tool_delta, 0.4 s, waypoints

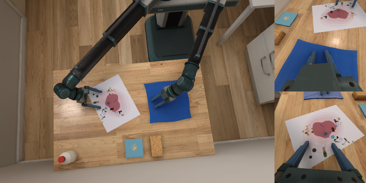R -220 1156 207, 63 78 -3, -6 0 -100, 80. L 103 1154 184, -57 77 -28, -44 0 90, 31. Camera 1172, 0 98 21, 100 0 0

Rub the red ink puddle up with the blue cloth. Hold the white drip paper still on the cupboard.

R499502502499499499501 L506502505500500500480
